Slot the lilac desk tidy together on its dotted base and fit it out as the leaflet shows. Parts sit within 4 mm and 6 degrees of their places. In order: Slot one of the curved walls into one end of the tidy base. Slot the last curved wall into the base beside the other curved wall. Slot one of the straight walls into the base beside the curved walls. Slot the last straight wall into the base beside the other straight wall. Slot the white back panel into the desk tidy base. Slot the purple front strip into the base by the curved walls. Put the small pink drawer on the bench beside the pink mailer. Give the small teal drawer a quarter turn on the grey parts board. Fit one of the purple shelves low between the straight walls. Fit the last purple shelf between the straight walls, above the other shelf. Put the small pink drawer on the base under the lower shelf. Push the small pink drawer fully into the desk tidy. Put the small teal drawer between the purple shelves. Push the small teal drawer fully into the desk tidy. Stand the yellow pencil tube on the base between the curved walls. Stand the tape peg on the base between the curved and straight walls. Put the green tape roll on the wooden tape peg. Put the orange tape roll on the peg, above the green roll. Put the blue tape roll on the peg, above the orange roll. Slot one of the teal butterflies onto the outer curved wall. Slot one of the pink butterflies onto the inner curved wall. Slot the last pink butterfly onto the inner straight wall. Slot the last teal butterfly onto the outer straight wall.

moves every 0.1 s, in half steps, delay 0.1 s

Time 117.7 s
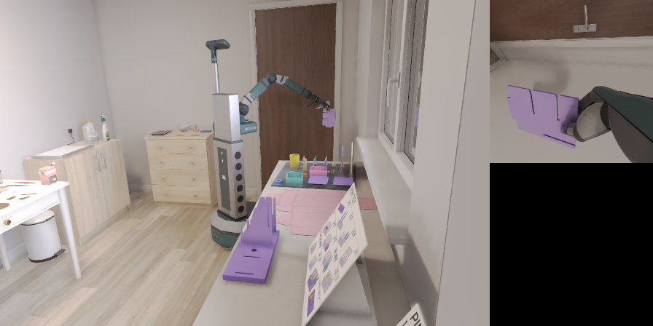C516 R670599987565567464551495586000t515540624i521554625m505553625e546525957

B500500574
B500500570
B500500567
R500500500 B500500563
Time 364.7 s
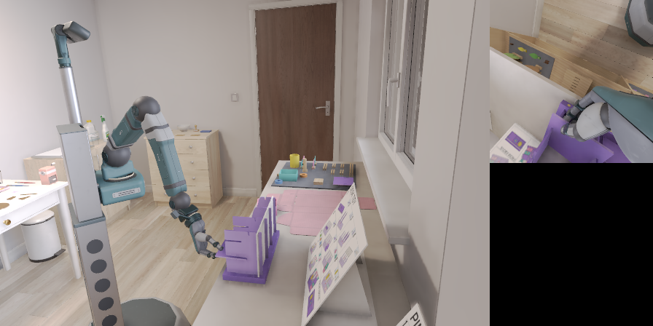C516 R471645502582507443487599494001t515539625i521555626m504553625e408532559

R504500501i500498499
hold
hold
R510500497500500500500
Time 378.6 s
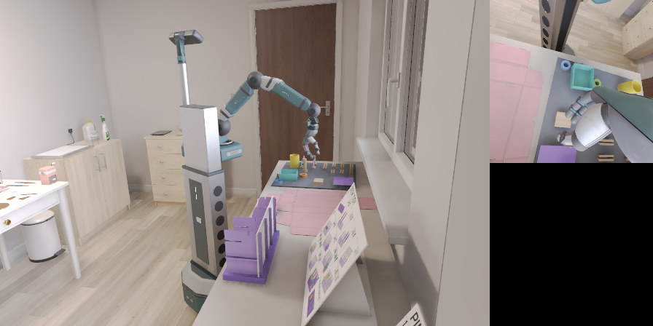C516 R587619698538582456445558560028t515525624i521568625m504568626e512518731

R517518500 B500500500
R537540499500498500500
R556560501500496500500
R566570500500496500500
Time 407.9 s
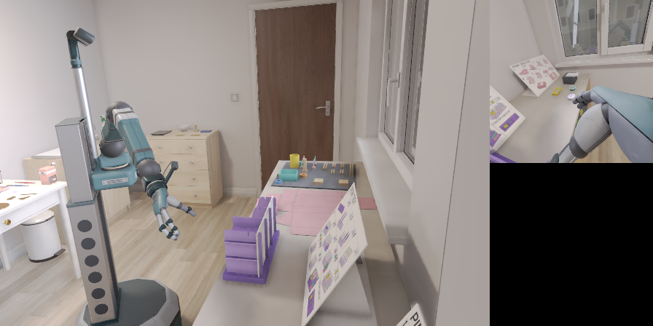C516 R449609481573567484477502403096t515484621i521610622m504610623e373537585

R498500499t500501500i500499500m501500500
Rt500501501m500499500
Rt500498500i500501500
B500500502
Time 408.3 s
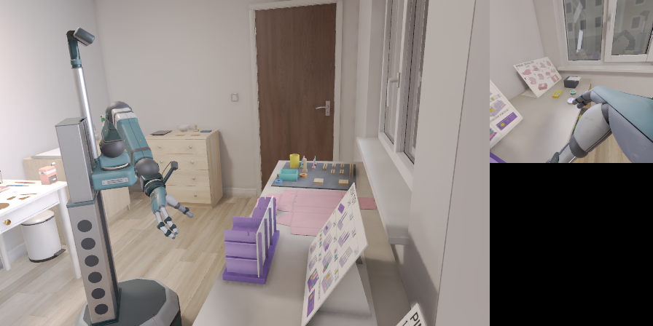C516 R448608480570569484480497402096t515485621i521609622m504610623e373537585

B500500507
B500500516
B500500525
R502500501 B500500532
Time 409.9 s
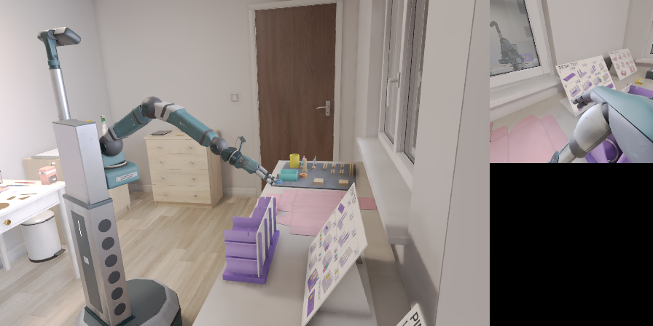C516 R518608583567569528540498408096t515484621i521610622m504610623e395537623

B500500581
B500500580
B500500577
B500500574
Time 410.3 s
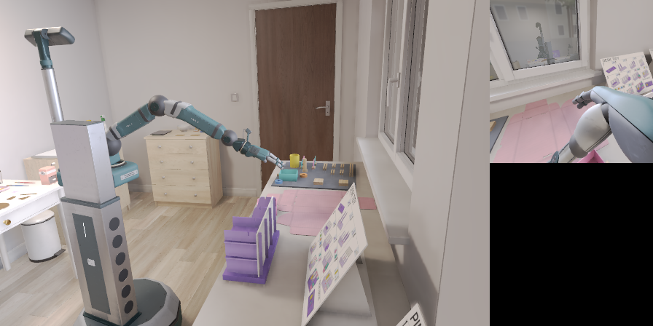C516 R527608633558569543561498421096t515484621i521610622m504610623e398537642

B500500569
B500500564
R498500499 B500500559
B500500553
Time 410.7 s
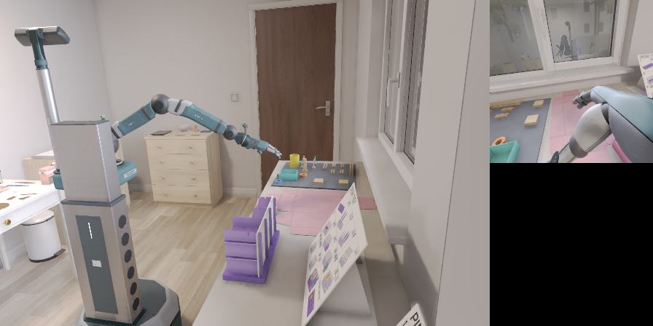C516 R524608676548569554576498435096t515484621i521610622m504610623e396537659

B500500546
R500500500 B500500539
R501500498 B500500531
B500500524
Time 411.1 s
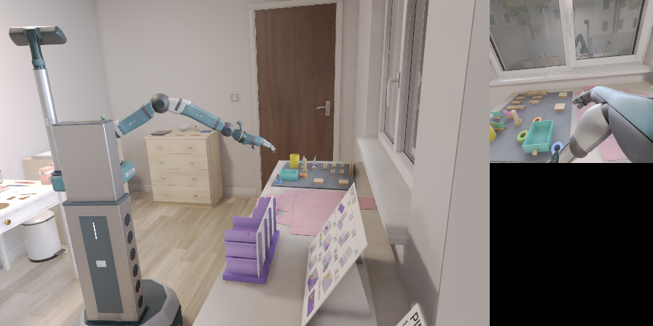C516 R517608703540569560584498446096t515484621i521610622m504610623e393537669

B500500516
R501498498 B500500508
B498500503
B493500502
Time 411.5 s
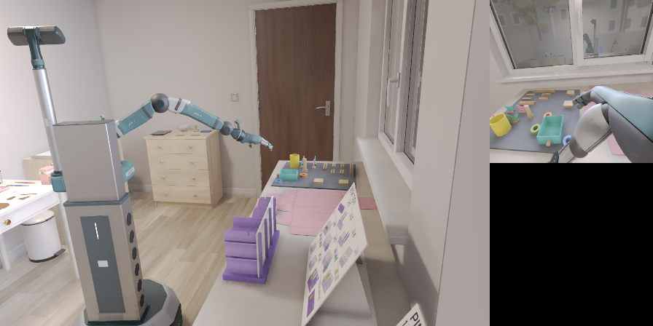C516 R515608711538569561586497450096t515484621i521610622m504610623e391537673

R498500499500500500500 B487500505
B480500509
B474500512
B468500515
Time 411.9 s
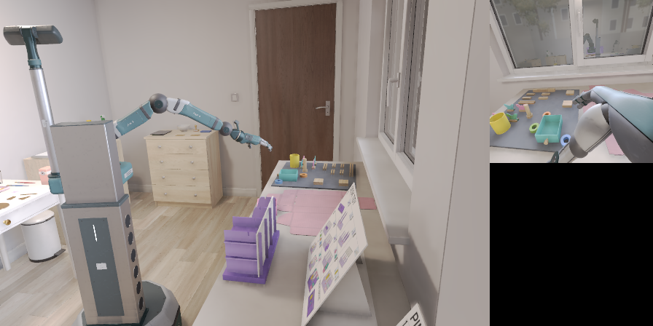C516 R514608708537569562587497451096t515484621i521610622m504610623e391537669

B463499518
B458499521
R499500502 B453499522
B448499523
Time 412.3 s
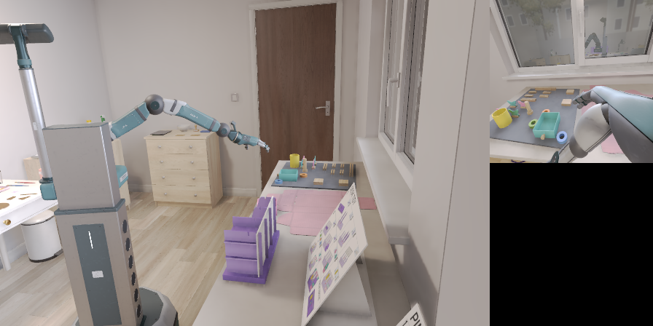C516 R509608702533569564590497456096t515484621i521610622m504610623e389537657

B443499526
B439499528
B436498530
B434498532
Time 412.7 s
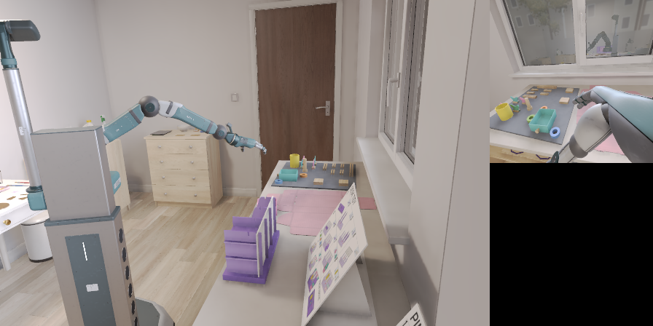C516 R504608691528569567593497464096t515484621i521610622m504610623e388537637

R499500502 B431498532
B430498532
B429498533
B428498533
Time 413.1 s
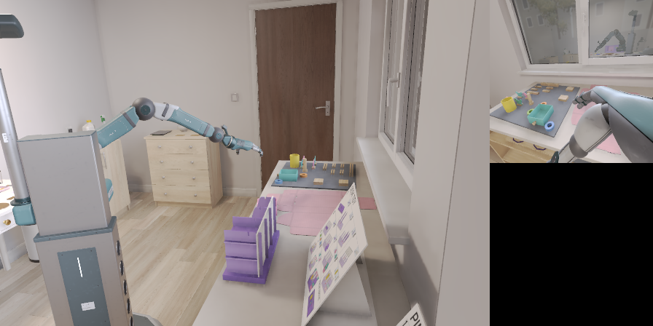C516 R498608679521569569596498474096t515484621i521610622m504610623e388537614

B427498534
B428497534
B429497533
B431498530
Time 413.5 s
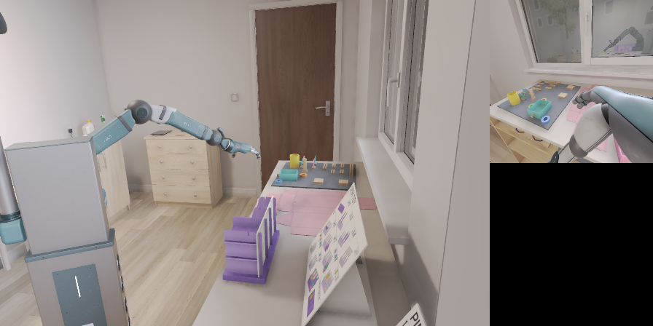C516 R493608666513569571599498484096t515484621i521610622m504610623e391537589

B433498529
B436498530
B438498528
B442498526
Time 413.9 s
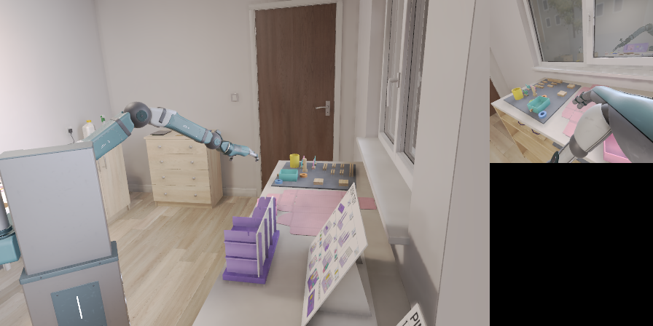C516 R491608654507569572600498492096t515484621i521610622m504610623e396537567

B447498524
B451499522
B456499519
B461499518
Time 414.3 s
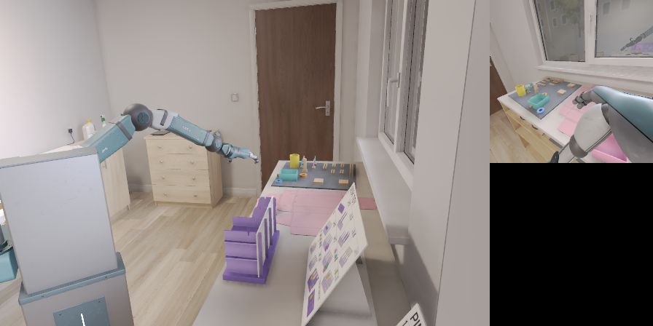C516 R490608642501569572600498500096t515484621i521610622m504610623e402537549

R500500500 B466499515
B472499512
B478499509
B484500506
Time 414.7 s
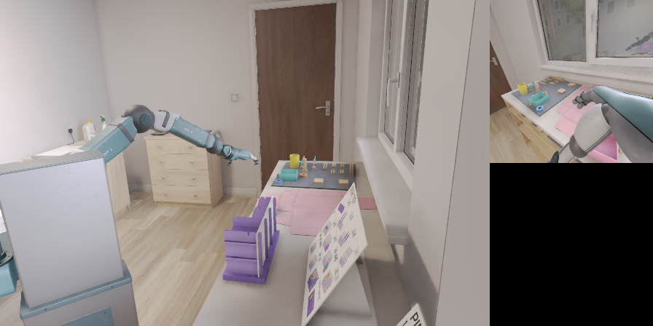C516 R490608636498569572600498505096t515484621i521610622m504610623e407537538

B491500504
hold
hold
hold
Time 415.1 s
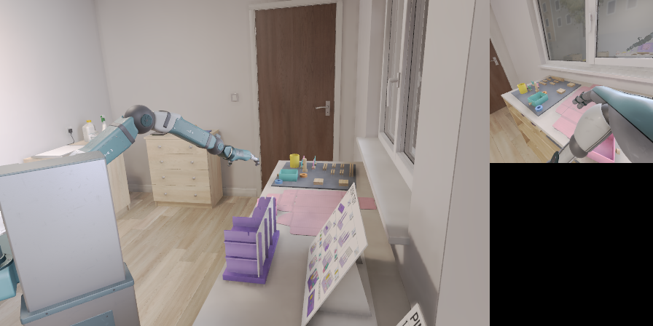C516 R491608634498569572600498506096t515484621i521610622m504610623e409537534

hold
hold
R501502498 B500500500
R514518488500502500500
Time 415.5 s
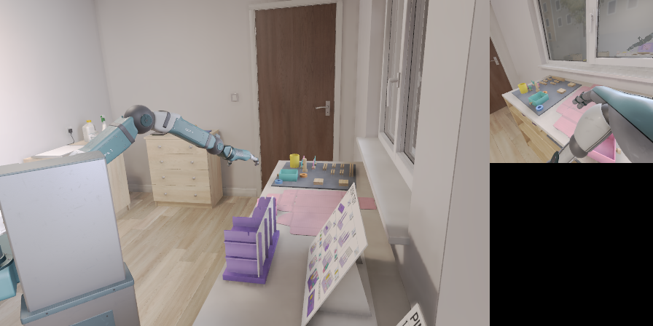C516 R490608634497569572600497506096t515484621i521610622m504610623e408537534

R529540474500506500500
R541558463500508500500
R551570455500510500500
R556576452500510500500
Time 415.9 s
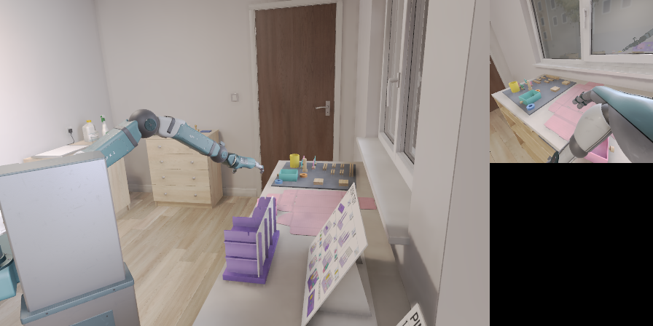C516 R497618628501569572600498501096t515484621i521610622m504610623e412541534

R557578450500510500500
R556576449500510500500
R553572449500510500500
R546558459500508500500
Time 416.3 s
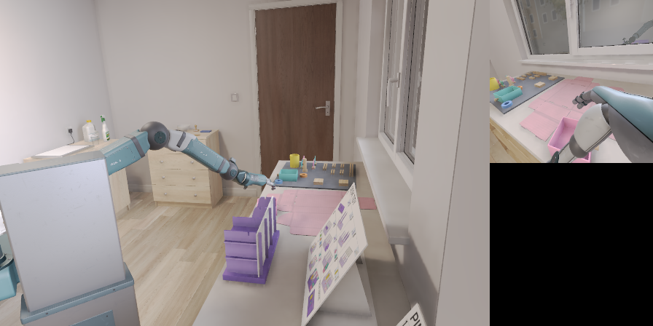C516 R509635617506570572600498494096t515484621i521610622m504610623e420551533

R535546468500506500500
R518524481501504498500
R507506490
hold
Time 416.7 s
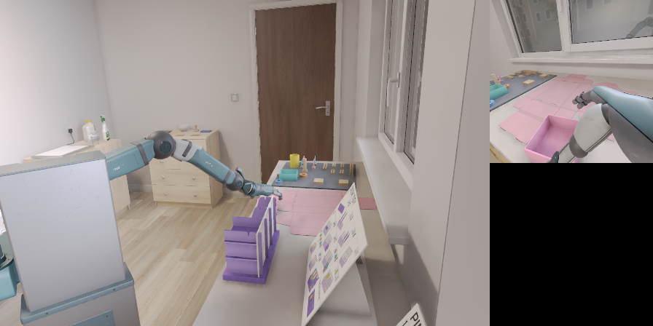C516 R516643612509569572599497490096t515484621i521610622m504610623e424559531

hold
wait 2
R500522500
R500546500
R500554500
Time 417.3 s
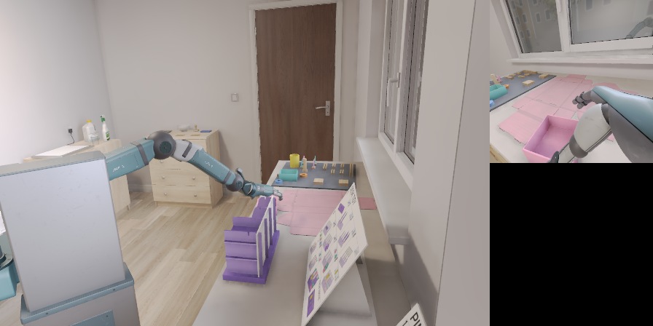C516 R516645611510569571599497489096t515484621i521610622m504610623e425560532

R500546500
R498526499
R500508500
hold
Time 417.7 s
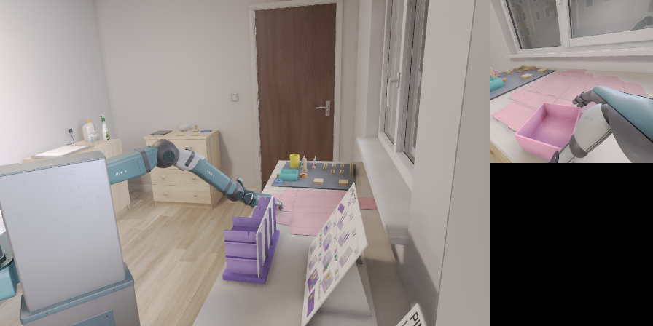C516 R516654612509569571599497490096t515484621i521610622m504610623e426567532

Rt500505502i500494502m500496502
Rt500506503i500494503
Ri500496502m500496502
Rt500504501i500498501m500496501
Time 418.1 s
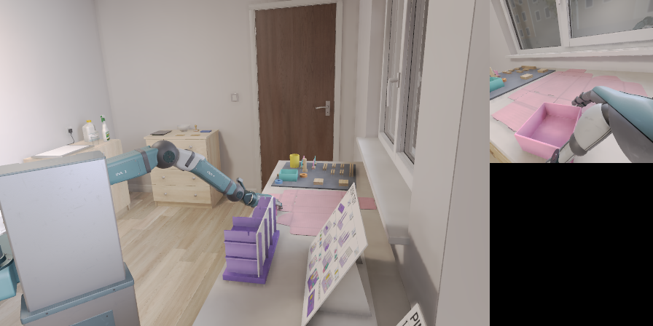C516 R516654612510569571599497489096t515487623i521606624m504607624e426568533

Rt500504501i500496501m500496500
Rt500502500i500496500m500495500
Rt500507500i500498500m500495500
Rt500502501i500505499m500494501
